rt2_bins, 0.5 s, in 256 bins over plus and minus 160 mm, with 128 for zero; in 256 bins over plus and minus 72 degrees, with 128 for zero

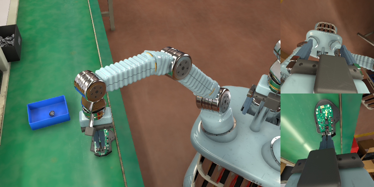R 549 -423 55, 13 12 -98, -67 74 0, 5. L 312 -3 212, 0 0 -100, 0 -100 0, 94. Camera 913 -32 833, -58 -37 -73, -53 85 -1

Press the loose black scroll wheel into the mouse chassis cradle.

0 127 126 120 128 128 127 254 128 128 128 128 128 128 0
